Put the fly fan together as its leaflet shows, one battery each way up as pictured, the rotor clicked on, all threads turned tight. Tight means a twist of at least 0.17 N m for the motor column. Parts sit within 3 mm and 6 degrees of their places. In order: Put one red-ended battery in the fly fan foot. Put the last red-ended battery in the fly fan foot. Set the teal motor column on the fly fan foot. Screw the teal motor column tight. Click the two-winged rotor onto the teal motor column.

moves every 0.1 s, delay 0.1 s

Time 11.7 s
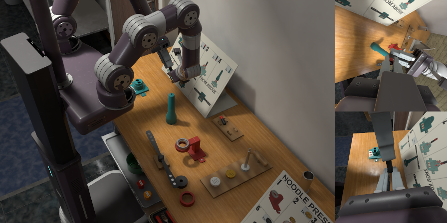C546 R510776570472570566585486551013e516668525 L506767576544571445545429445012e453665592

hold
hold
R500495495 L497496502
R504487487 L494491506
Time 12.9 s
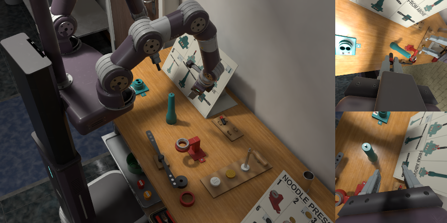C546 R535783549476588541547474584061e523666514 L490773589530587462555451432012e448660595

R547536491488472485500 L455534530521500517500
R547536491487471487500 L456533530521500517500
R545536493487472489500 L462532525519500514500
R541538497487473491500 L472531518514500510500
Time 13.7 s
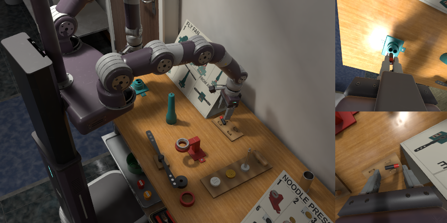C546 R568814546486599498474499597061e531706524 L466799606500600499563500422012e458672601

R500516501 L497501499
R499507500
hold
hold
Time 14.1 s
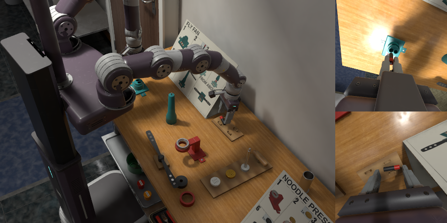C546 R568820546487599496472500596061e529716524 L465800606500600500563500422012e458674601

hold
R499506499 L500505500
R500512499 L501511501
R500515499 L500514501
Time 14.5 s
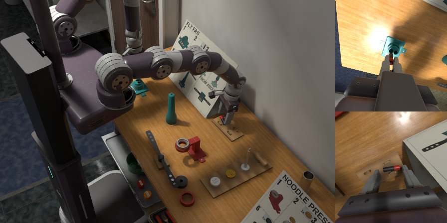C546 R568822546488599496472500596061e529718524 L466802607500600500563500422012e459675601

R500512500 L500513501
R499507500 L499512500
L499512500
L499512500
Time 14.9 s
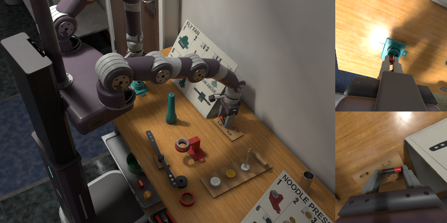C546 R569826546488599496472500596061e527726523 L466808607500600500563500422012e459681602

L499512499
L499511499
L499510499
L499506500
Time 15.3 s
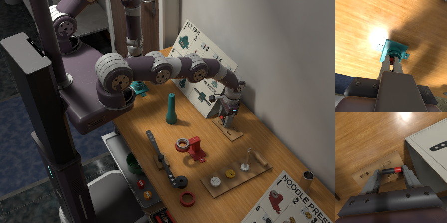C546 R569826546488599496472500596061e527726523 L466813607500600500563500422012e459686601

hold
hold
R498499499500500500460
R498499499500500500460
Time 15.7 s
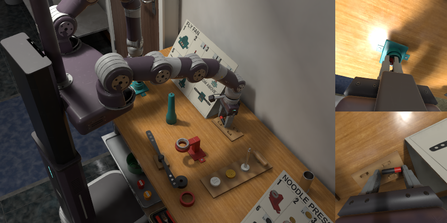C546 R569826546488599496472500596061e527726523 L466814607500600500563500422012e459688602

R498500499500500500460
R498500499500500500490
R498498499500500500490
R498489499500500500490
R498478499500501500500
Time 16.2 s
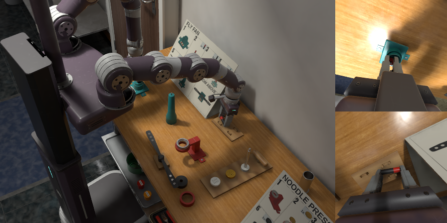C546 R569826546488599496472500596049e528725523 L466814607500600500563500422012e459688602

R497473497499509500500 L498499499
R495475494498519499500
R493479491498528498500
R493483489497534498500
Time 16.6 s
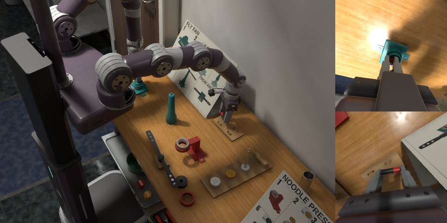C546 R568817545488599497485502599049e530711524 L466814607500600500563500422012e459688601

R493486488497536498500
R492487488497536498500
R492488488497535498500
R492491488497535498500
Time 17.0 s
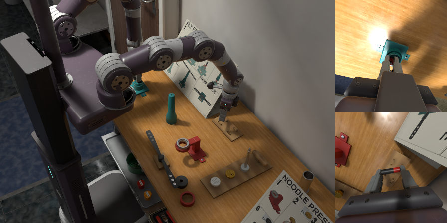C546 R565811540491600498537505593049e531699523 L466814607500600500563500422012e459688601

R491494487497536498500
R491495487498536498500
R491498487498536498500
R491500487498536498500
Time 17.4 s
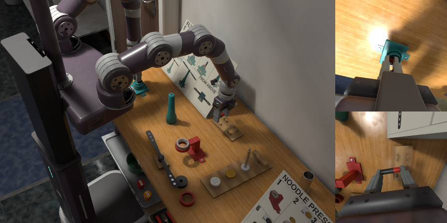C546 R562809535493600498579507561049e531692520 L466814607500600500563500422012e459688601

R491504487499536498500
R491506487499536497500
R491509487499535498500
R491512488499535498500
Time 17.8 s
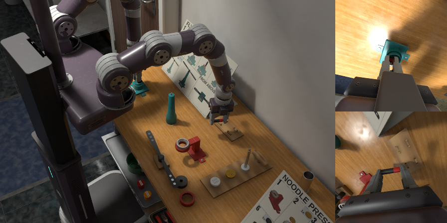C546 R558811530496600499599504511049e531691518 L466814607500600500563500422012e459688601

R491514489499536498500
R491514489500536498500
R491515489500533498500
R492515490500528498500
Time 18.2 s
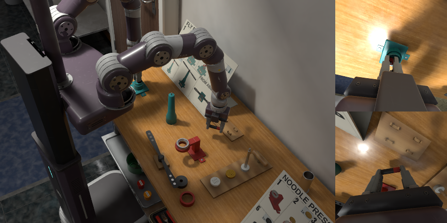C546 R555817525498600500591502459049e532694516 L466814607500600500563500422012e459688601

R495516493500519498500
R497516497500511499500
R498515499e504516501
R499513499e503513501
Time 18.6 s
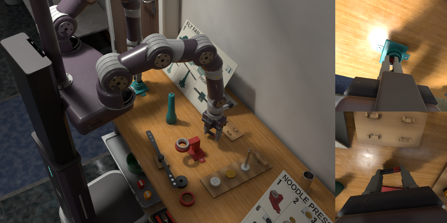C546 R553824522500600500575500433049e532700515 L466814607500600500563500422012e459688601

R499508499e502509500
hold
hold
R499499500500501500500
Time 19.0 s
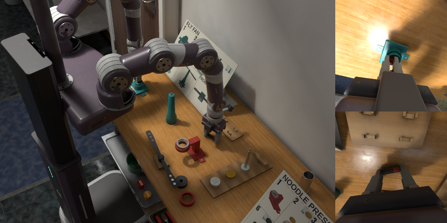C546 R553828522500600500574500433049e534703515 L466814607500600500563500422012e459688601

R499499500
hold
R499499500500500500515 L499500500500500500511
hold
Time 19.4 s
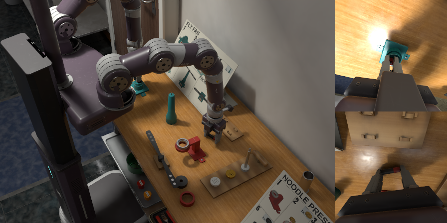C546 R553828522500600500574500432049e534703515 L466814607500600500563500422012e459688602

hold
hold
R499497500 L499497499
R499488500500498500500 L499489499
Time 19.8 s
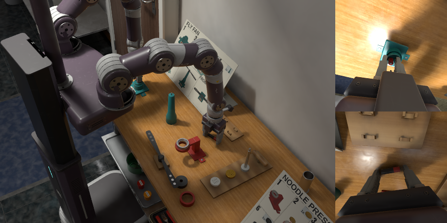C546 R553828522500600500574500432064e533703515 L466814607500600500563500422023e459688602

R499480500500495500500 L500479499500500499500
R500481500500484499500 L504473495497500497500
R500487500500472500500 L511472490494500495505
R500491499500466500500 L521470482489500492500e483480490
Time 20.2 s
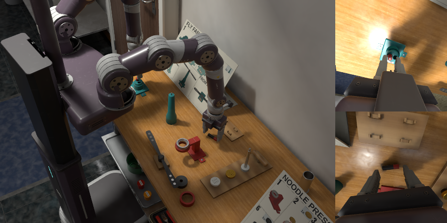C546 R553822522500600500581500441064e533697515 L467807606502600499563498422023e457681600

R501492499500464500461 L530467475484500488500
R501492500500464500500 L537464471481500485500
R500492500500465500500 L538463471480500484500
R500493500499465500500 L538462471480500484500
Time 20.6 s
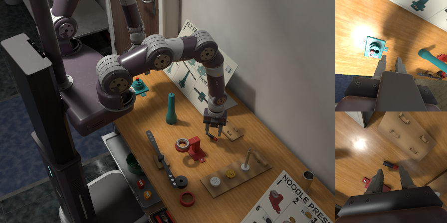C546 R554819522500600500599500489028e533694514 L479793597517596479560473425028e449673595

R501492500499465500500 L538462471480500485500
R501492500500465500500 L534464473482500486500
R500493500500465500500 L530468477484500487500
R500499499500467500500 L522476482487501490500
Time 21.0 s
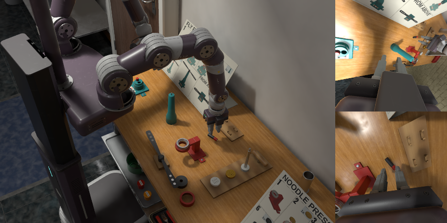C546 R554816522500600500591500540025e533692514 L495778585536582456552443436028e447669592

R500506500500471500500 L514483488491500493500
R499513500500482500500 L507491494495500496500
R499515500
R499509500500499500500
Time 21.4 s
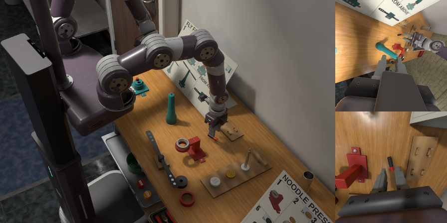C546 R555818522500600500568500573025e533694514 L502770579544572445545430444028e447670592

R499502500
hold
hold
R499504500500501499500
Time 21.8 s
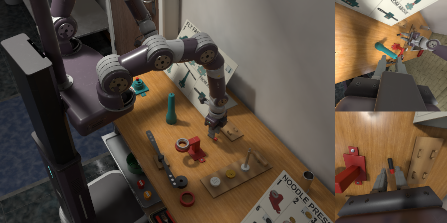C546 R555821522500600500567500574025e533697514 L502770579544571445544430445028e447670592

R500510500
R499512500500501500500
R499511500
R499511500
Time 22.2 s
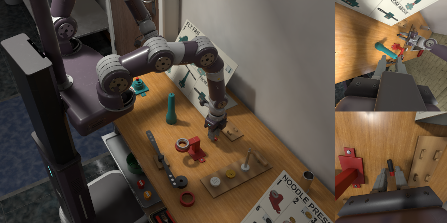C546 R555825522500600500568500573025e533700514 L502770579544571445545430445028e447670592

R499509499
R499504499
R499500500
hold
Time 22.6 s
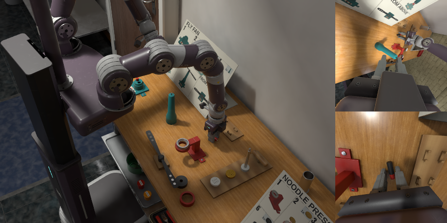C546 R555828522500600500568500573025e534704514 L502770579544571445544430445028e447670592

hold
R499499500500500500475
hold
hold
hold
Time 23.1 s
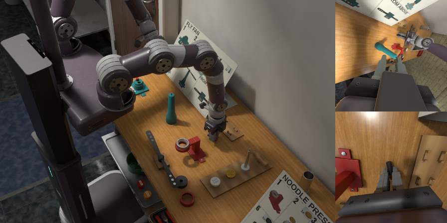C546 R555828522500600500568500573013e534704514 L502770579544571445544430445028e447670592

R499497500 L498498501
R499489500 L497492505
R498479501 L496487508
R494472505501501500500 L499494503
R488469511502501501500 L503504495
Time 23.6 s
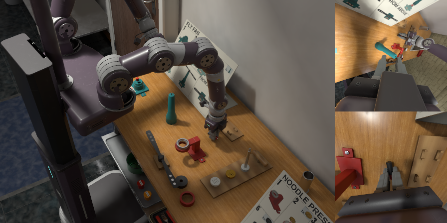C546 R555824522500600500568500573013e533700514 L502767581544571445544430445028e446668593

R481467521505501503500 L503506494
R475465529507502504500
R471463534508502504500
R469463535508502504500
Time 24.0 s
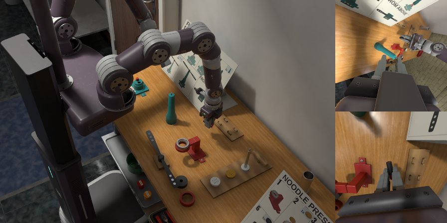C546 R548810530498600506570497571013e529686518 L503769580544571445545430445028e447669592

R469462535509502505500
R469463534509502506500 L499499500
R467466536513503507500
R463470538517505510500
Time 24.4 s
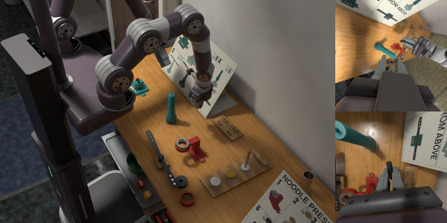C546 R535795545493598518573493568013e519672522 L503769580544571445544430445028e447669592

R459476540522506513500
R457481541525506515500e491504500
R461484539524506514500
R468486534521505512500
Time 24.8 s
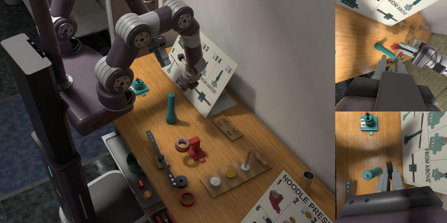C546 R519785561480587545580487559013e511669522 L503769580544571445544430445028e447669592

R476489524516503509500
R483492515511502507500
R490496507506501504500
hold
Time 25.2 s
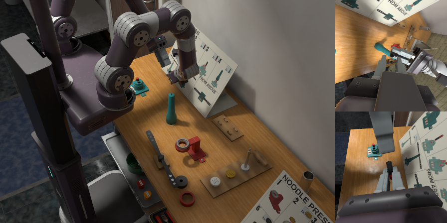C546 R508780572473571565585486551013e509672524 L503769580544571445544430445028e447669592

R499499500
hold
L499500499
L500503495
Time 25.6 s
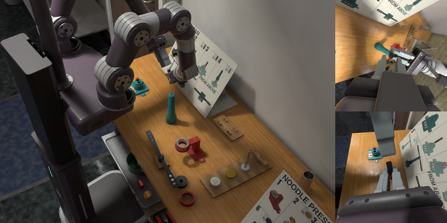C546 R508780573472570566585486551013e509673524 L503769580544571445544430445028e447669592

L501507490
L502509489
L503509490
L504508492
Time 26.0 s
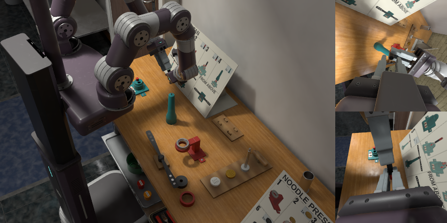C546 R508780573472570566585486551013e509673524 L504772576544571445544430445028e449671591

L503507494
L502504496
hold
hold
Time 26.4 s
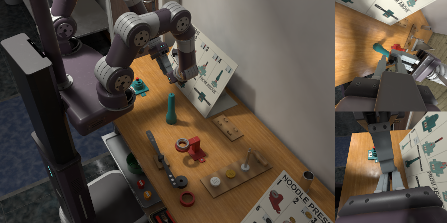C546 R508780573472570566585486551013e509673524 L506775574544571445545430445028e451674590

L499499500500500499472
hold
hold
hold
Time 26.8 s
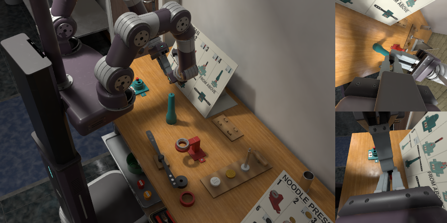C546 R508780573472570566585486551013e509673524 L506775574544571445544429445013e451674590

hold
hold
R499499500500500500514
hold
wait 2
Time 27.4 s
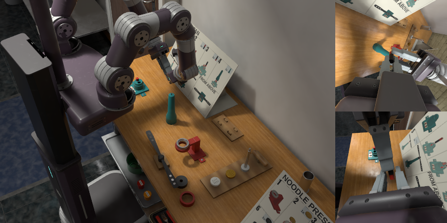C546 R508780573472570566585486551027e509673524 L506775574544571445544429445012e451674590

R501495495 L497496501
R503488488 L494491505
R506483483495500498500 L491488509500499501500
R510482482486500494500 L489488510500498503500
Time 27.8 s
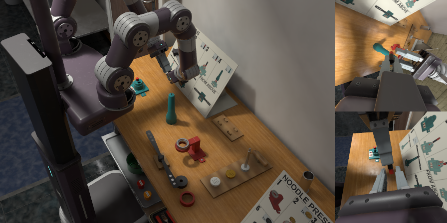C546 R509777570472570566585486551027e510671522 L504773576544571445544429445012e450673590

R512483482477500490500 L486495511501494507500
R513486483471500488500 L482506513501488514500
R513488486470500488500 L479512515502484518500
R512489490474500489500 L480513514503483519500
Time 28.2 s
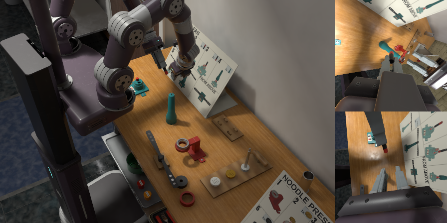C546 R514771562483591538584493554027e503656522 L498773581540577451561437451012e447668592

R510491492478500490500 L480513513503483518500
R508492492481500491500 L478514513504480519500
R507492492483500492500 L474517515506476521500
R505494493488500493500 L471519517507473521500
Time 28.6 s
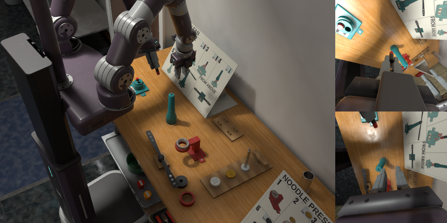C546 R518767559495600508583499556027e499648529 L489779588529589465587460470012e447665592

R503497496494500496500 L471519519509471520500
L471518519510470519500
R500499500 L471518519512470518500
L473520517512472515500
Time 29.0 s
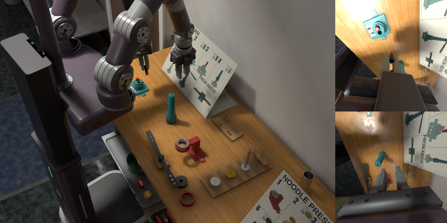C546 R519766557500600500583500556027e497648531 L477787596513598485599489508012e451665593

L477523513511477511500
L484524508508484507500
L491522504
L496515501502498501500
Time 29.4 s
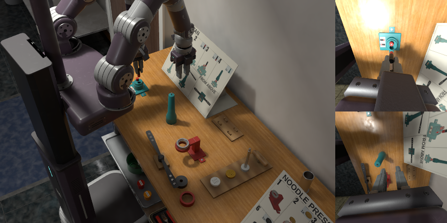C546 R520766558500600500583500556027e497647531 L469797601500600499593500536012e460670596

L499506499
hold
hold
hold
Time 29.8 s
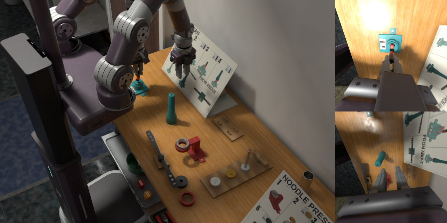C546 R520766557500600500583500556027e497647531 L468800601500600500593500537012e461674596

L500505499
L500511499
L500514499
L500513499
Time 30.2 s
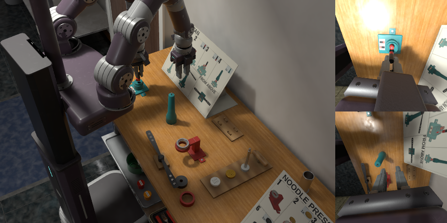C546 R520766558500600500583500556027e497648531 L469803601500600500593500537012e461676596

L499512499
L499511499
L499512499
L499512499
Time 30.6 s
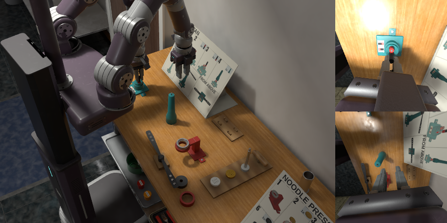C546 R520766558500600500583500556027e497647531 L469809601500600501593500537012e462682596

L499511499
L499510499
L499506499
hold
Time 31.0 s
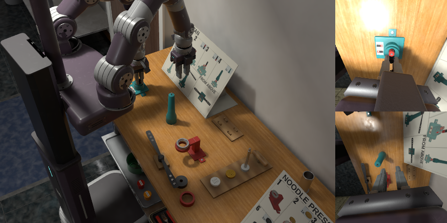C546 R520766558500600500583500556027e497647531 L469814601500600501593500537012e462687596

hold
L499499499500500500511
hold
L500499499
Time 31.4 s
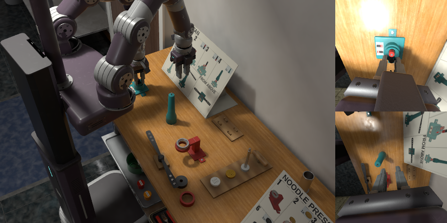C546 R520766558500600500583500556027e497647531 L469814601500600500593500537023e461688596

hold
L499499499
hold
hold
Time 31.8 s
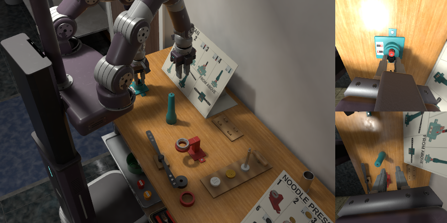C546 R520766558500600500583500556027e497648531 L469814601500600500593500537023e462688596

hold
hold
L499494499
L499484499
L500476499
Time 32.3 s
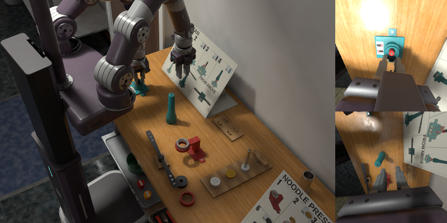C546 R520766558500600500583500556027e497648531 L469812601500600500593500537023e462687596

L499471499
L499468499
L499467499
L499467499
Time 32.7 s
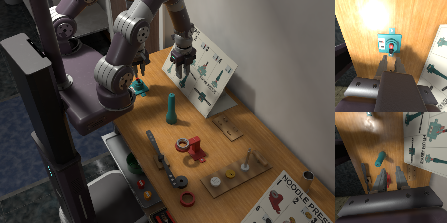C546 R520766557500600500583500556027e497648531 L469799601500600501593500537023e461675596

L499471499499500500500
L498477498
L497480498
Re501500501 L497481499e493484495
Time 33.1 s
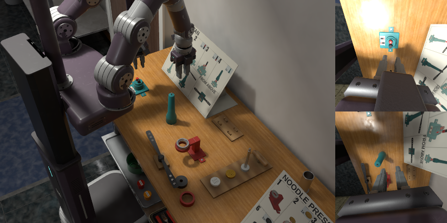C546 R520766558500600500583500556027e497648531 L469788601501600500593499537023e460663596

L498481499
L496477500
L498477501
L499489499
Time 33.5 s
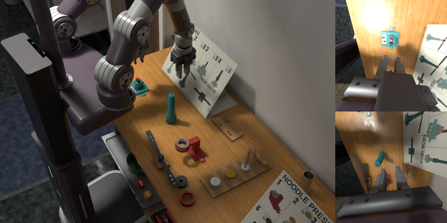C546 R520766558500600500583500556027e497647531 L469780601500600500593500537023e457655594

L499497499
hold
hold
B499502499
